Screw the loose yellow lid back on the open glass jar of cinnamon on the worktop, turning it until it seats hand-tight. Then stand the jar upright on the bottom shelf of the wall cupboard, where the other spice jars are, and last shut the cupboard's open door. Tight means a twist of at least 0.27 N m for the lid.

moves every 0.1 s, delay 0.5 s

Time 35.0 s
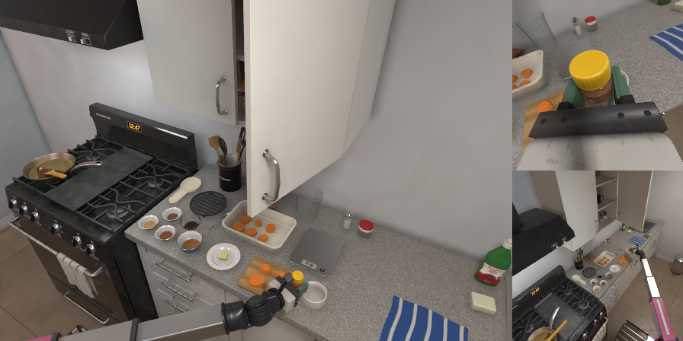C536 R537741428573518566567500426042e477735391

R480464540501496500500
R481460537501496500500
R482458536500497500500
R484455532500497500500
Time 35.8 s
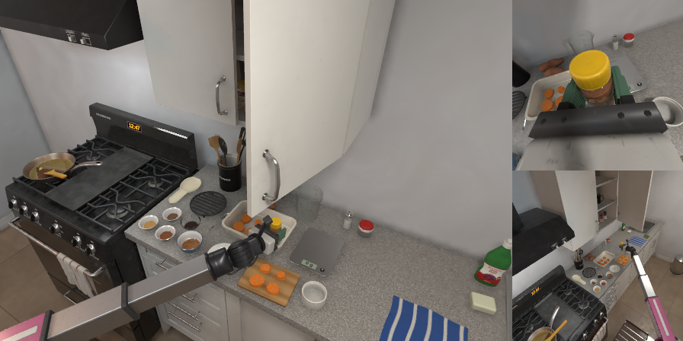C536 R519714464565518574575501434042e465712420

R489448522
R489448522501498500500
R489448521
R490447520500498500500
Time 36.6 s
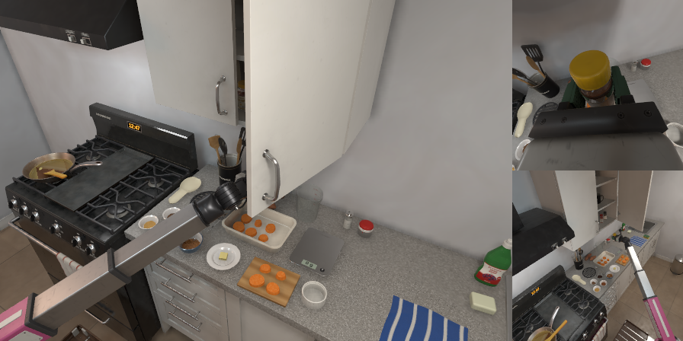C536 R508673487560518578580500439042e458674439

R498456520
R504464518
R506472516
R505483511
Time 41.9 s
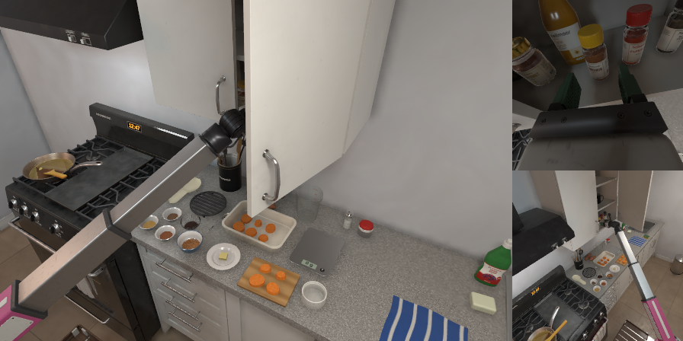C536 R509629515556517581582501443062e464633467

R483484452501494500500
R485483452501493500500
R485482452501492499500
R485483452502493499500
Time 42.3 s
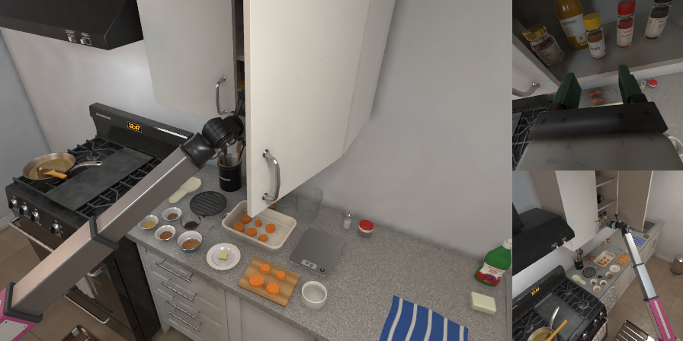C536 R498626496553517583584501446062e454631449

R484483452502493500500
R484482452502493499500
R485482451502493499500
R485483451503493499500
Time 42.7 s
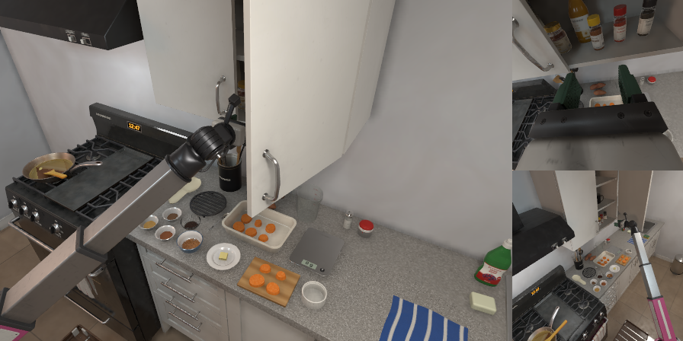C536 R491619475545516588589502454062e450626427

R485482452503493499500
R485482452503493499500
R485482452503493498500
R488482452503493498500
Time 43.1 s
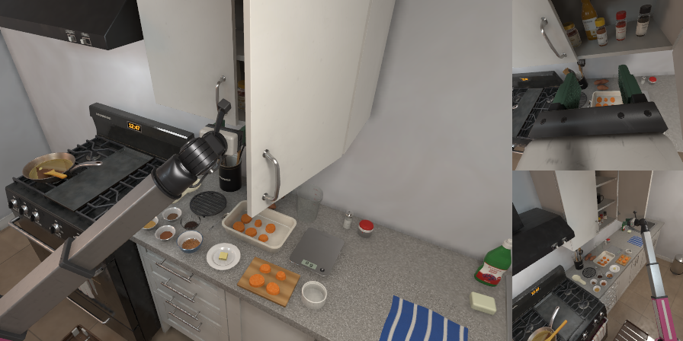C536 R485612453536512593593502464062e448621405

R492481452503493499500
R501480453503492499500
R511480454503492499500
R523481459502491499500
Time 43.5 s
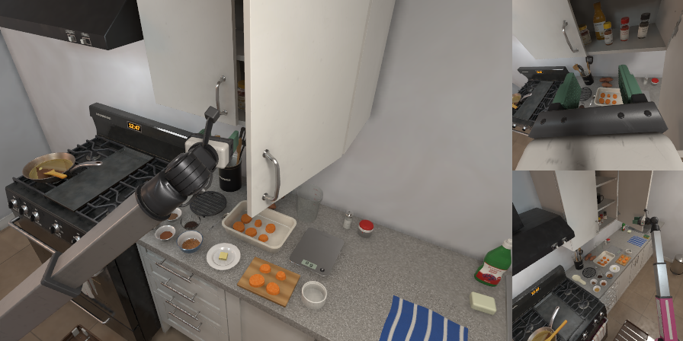C536 R479605431526507596596502474062e447617384

R531483466501491500500
R539484472500491500500
R543486476500492500500
R544486484501492500500
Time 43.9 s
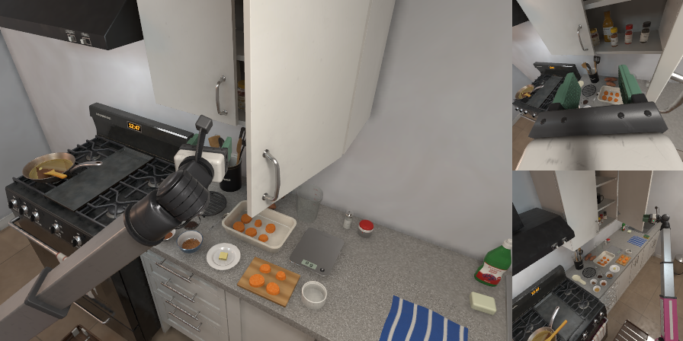C536 R478597410515503599599501485062e449612363

R542487492501493500500
R537491509500495500500
R529495525
R521497535500499500500
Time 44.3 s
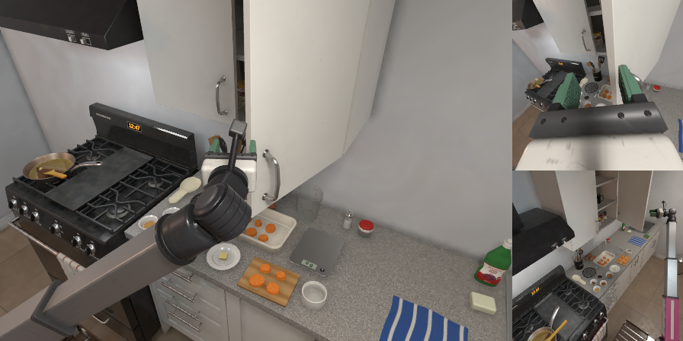C536 R493590394502501600600500498062e468605348

R518498536
R515499531
R511499524
R505499514
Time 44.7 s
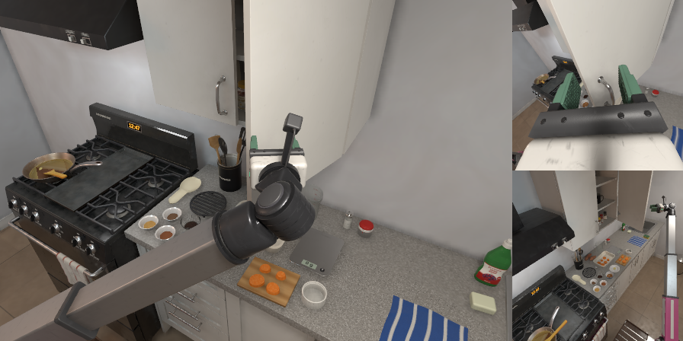C536 R510586394493500600600501507062e491600344

hold
hold
R499498501
hold
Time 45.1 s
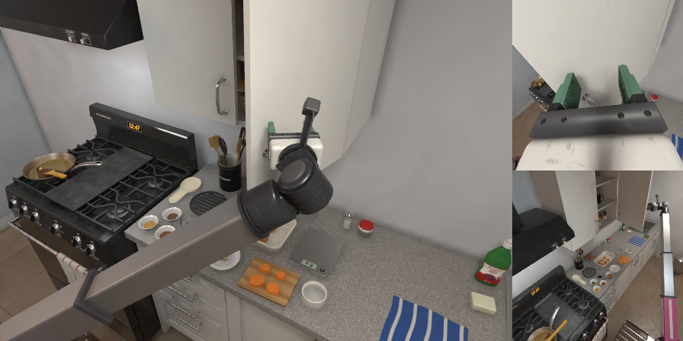C536 R518586407493500600600501507062e500599357

hold
R499498502
hold
R499498501
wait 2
R493498507500501500500
R486498513500503500500
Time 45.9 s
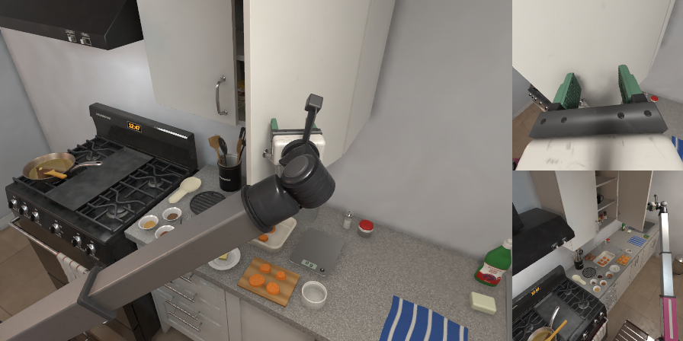C536 R519586410493500600600501507062e501599360

R480499519500506500500
R478499523500507500500
R477499525499508499500
R479498523499510499500
R480499523500510500500
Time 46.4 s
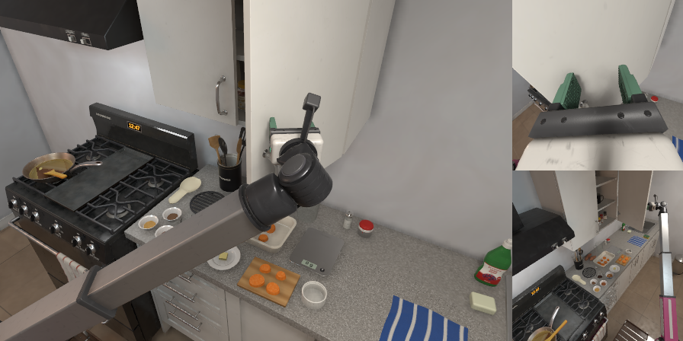C536 R517585411494500600600501506062e500599361

R480499524500509500500
R482499525500509500500
R482498527500510500500
R481498532501510500500
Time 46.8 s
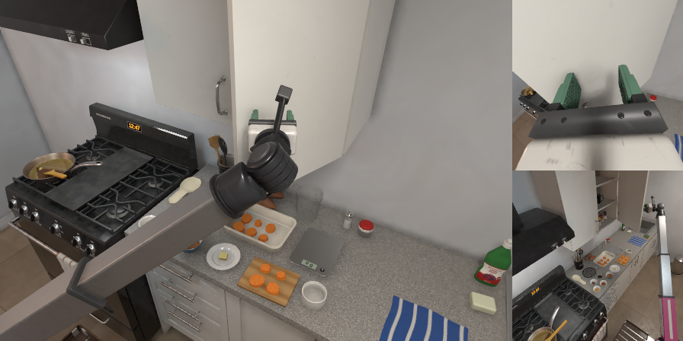C536 R508585420505501600600500495062e487600369

R480498538501509500500
R481499545500507500500
R483499549500506500500
R486499551500505500500
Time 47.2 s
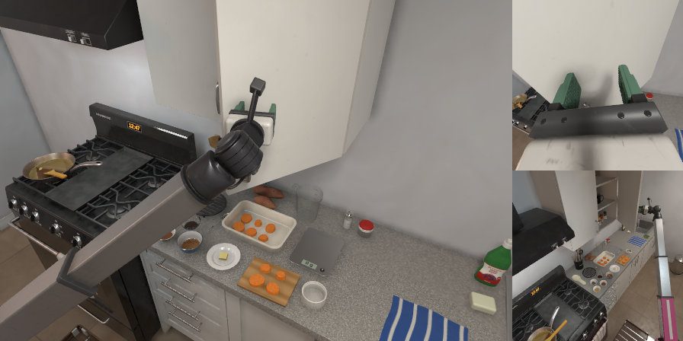C536 R502586429518501598598500482062e473600378

R489498551500504500500
R493498552500503500500
R497499553500503499500
R501499553500503500500
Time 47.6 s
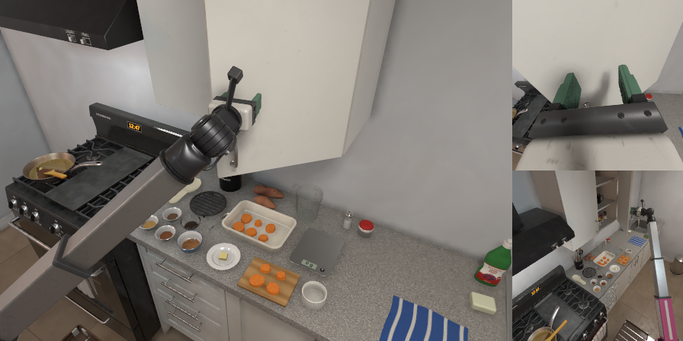C536 R493586447532500595595501468062e459601394

R503499552500503500500
R507499551500503500500
R509499549500502500500
R511499543500502500500
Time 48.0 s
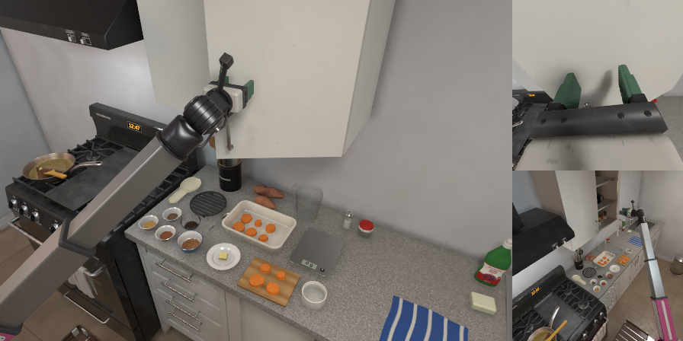C536 R489585469538500593593501462062e452601415

R511499537500502500500
R510499531500502500500
R509499526500502500500
R509499520500502500500
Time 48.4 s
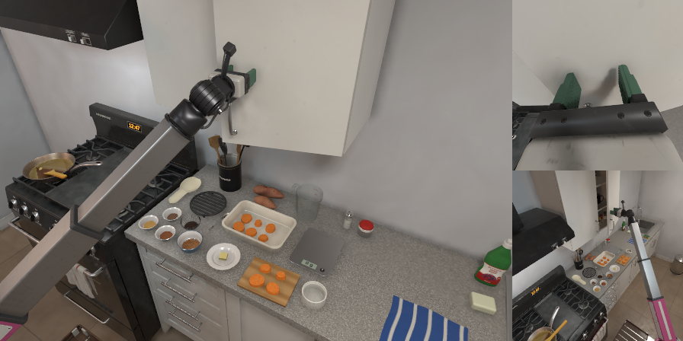C536 R491585492542500591591501458062e452601436

R507499516
R503499510
hold
hold
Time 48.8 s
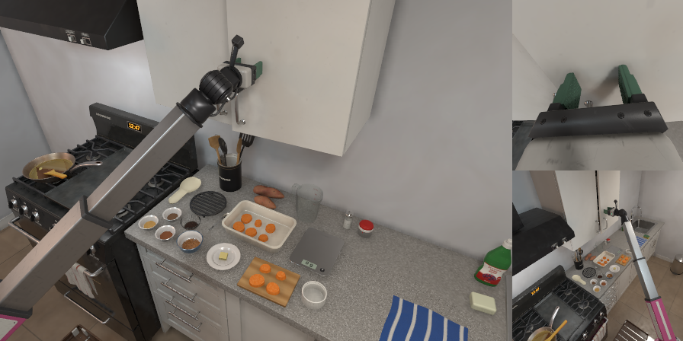C536 R496585507544500590590501456062e456600452

hold
hold
hold
R500500500
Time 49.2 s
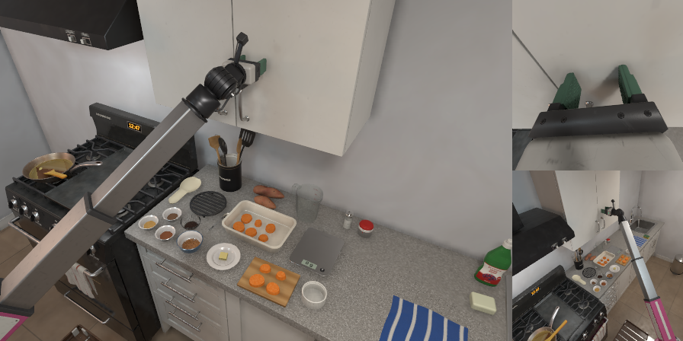C536 R499585512546500589589501454062e458600459

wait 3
R495500492500500500532
R490502482
R484504473
R480506469
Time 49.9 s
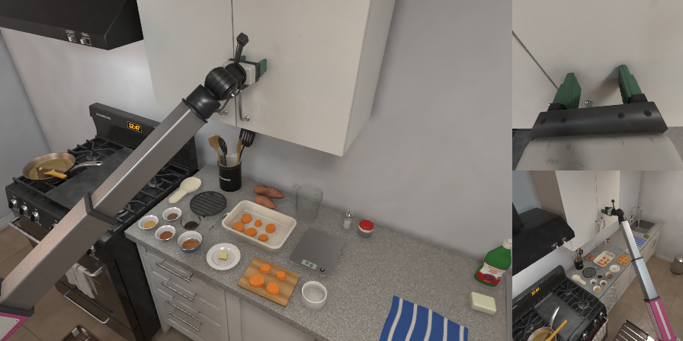C536 R499586512546500589589501454062e459600459

R479507466
R479506466
R482504473
R487503481
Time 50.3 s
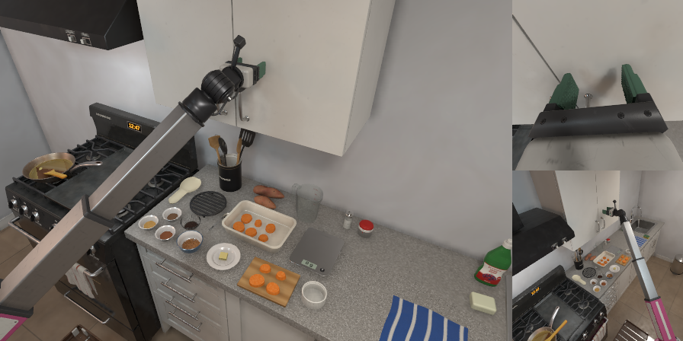C536 R496587507546500589589501454086e457601455

R494502490
R498500497
hold
hold
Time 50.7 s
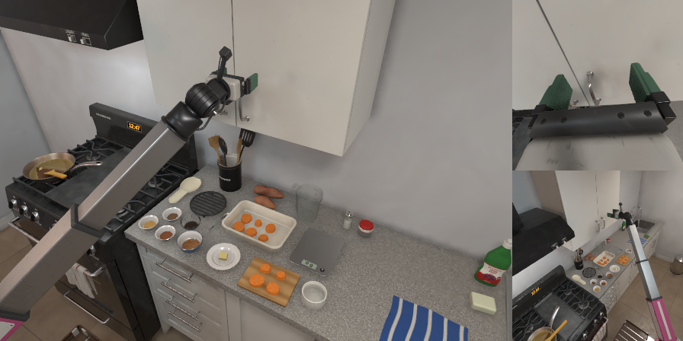C536 R488590492546500589589501454094e448605441

hold
hold
hold
R499499502
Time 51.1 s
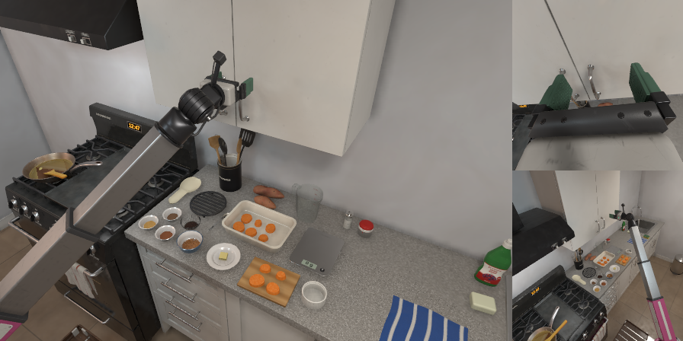C536 R485591488546500589589501454094e445606436

hold
hold
hold
hold
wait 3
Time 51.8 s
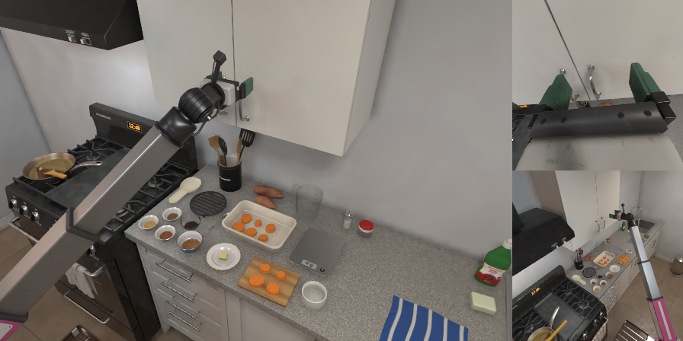C536 R485591488546500589589501454094e445606436

hold
hold
hold
hold
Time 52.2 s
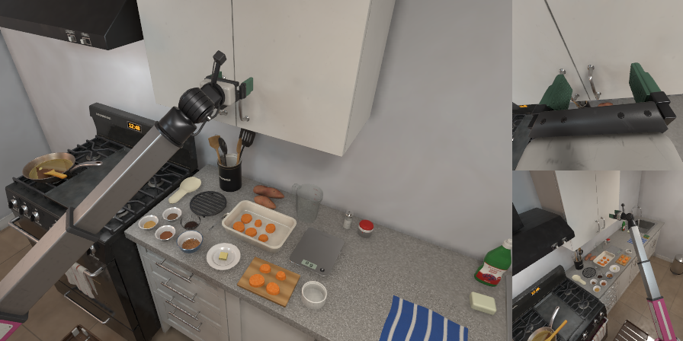C536 R485591488546500589589501454094e445606436

hold
hold
hold
hold
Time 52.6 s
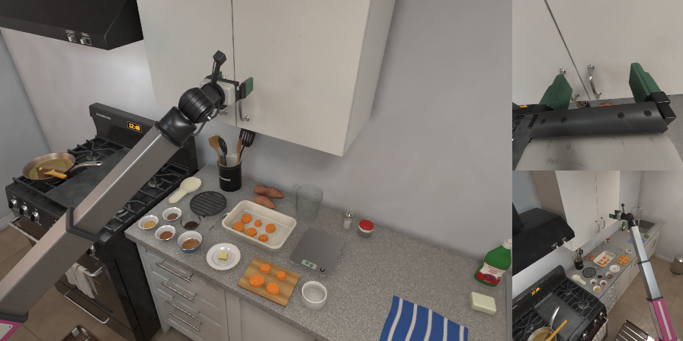C536 R485591488546500589589501454094e445606436

done
